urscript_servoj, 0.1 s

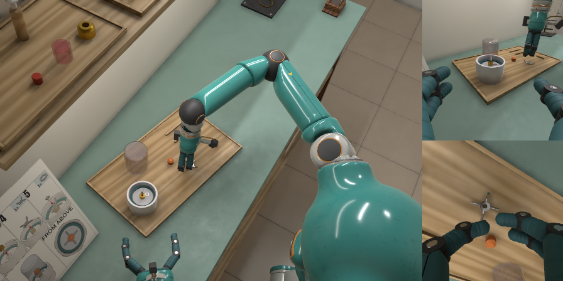R joints 88 88 -56 113 95 -88 -37, 475 -312 55, 0 2 -100, 10 99 2, 14, tips 0 -12 136, 12 12 134, -12 26 135. L joints 69 58 -43 106 -59 25 -144, 548 -8 116, 25 -96 -17, -97 -25 1, 108, tips 0 63 145, 12 -62 147, -12 -62 147. Torso joints 360. Base. Camera 460 494 1321, -3 -57 -82, -99 -7 9
servoj([1.5389, 1.5303, -0.9704, 1.9653, 1.6521, -1.5293, -0.6405]) # right
rq_move(226) # right
set_thumb([0.000, -0.012, 0.136]) # right
set_index([0.012, 0.012, 0.134]) # right
set_middle([-0.012, 0.026, 0.135]) # right
servoj([1.2112, 1.0071, -0.7523, 1.8501, -1.0373, 0.4378, -2.5097]) # left
rq_move(37) # left
set_thumb([0.000, 0.063, 0.145]) # left
set_index([0.012, -0.062, 0.147]) # left
set_middle([-0.012, -0.062, 0.147]) # left
set_torso([0.360])
set_base([0.000, 0.000, 0.0000])

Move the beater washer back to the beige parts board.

rq_move(238) # right
set_thumb([0.000, -0.007, 0.135]) # right
set_index([0.012, 0.009, 0.134]) # right
set_middle([-0.012, 0.028, 0.137]) # right
set_index([0.012, -0.062, 0.146]) # left
set_middle([-0.012, -0.062, 0.146]) # left
